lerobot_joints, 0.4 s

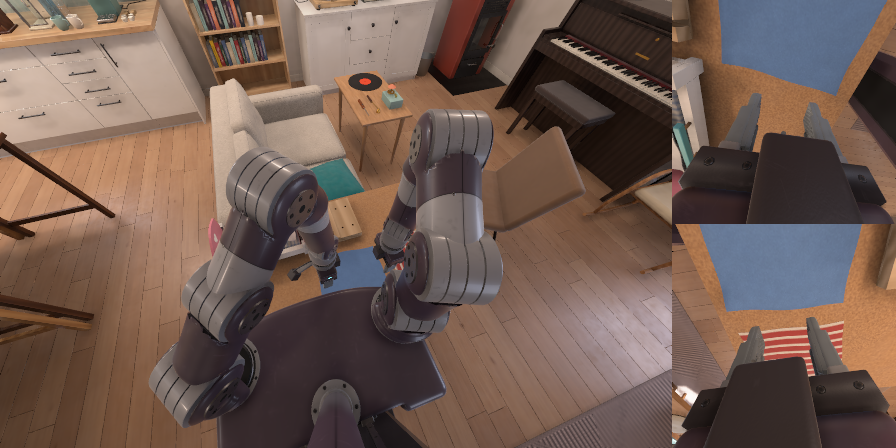R joints 21 3 52 126 -150 0 35, 237 -259 151, 0 0 -100, 100 5 0, 53. L joints -53 47 -10 134 -1 9 -33, 249 -61 151, -1 1 -100, -100 -5 1, 53. Torso joints 761. Base. Camera 6 -22 861, 50 -16 -85, -30 -95 0
{"right_j1.pos": 21.3, "right_j2.pos": 2.6, "right_j3.pos": 52.1, "right_j4.pos": 125.6, "right_j5.pos": -149.5, "right_j6.pos": 0.3, "right_j7.pos": 35.4, "right_grip.pos": 56, "left_j1.pos": -53.0, "left_j2.pos": 47.4, "left_j3.pos": -10.3, "left_j4.pos": 134.3, "left_j5.pos": -1.0, "left_j6.pos": 9.4, "left_j7.pos": -33.2, "left_grip.pos": 57, "t1.pos": 760.6, "forward.pos": 0.0, "left.pos": 0.0, "turn_left.pos": 0.0}

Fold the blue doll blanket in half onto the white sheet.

{"right_j1.pos": 22.6, "right_j2.pos": -2.4, "right_j3.pos": 73.8, "right_j4.pos": 108.9, "right_j5.pos": -149.5, "right_j6.pos": 0.2, "right_j7.pos": 33.7, "right_grip.pos": 56, "left_j1.pos": -53.6, "left_j2.pos": 54.8, "left_j3.pos": -7.4, "left_j4.pos": 130.4, "left_j5.pos": -2.3, "left_j6.pos": 3.2, "left_j7.pos": -30.8, "left_grip.pos": 57, "t1.pos": 760.6, "forward.pos": -0.2, "left.pos": 0.0, "turn_left.pos": 0.0}
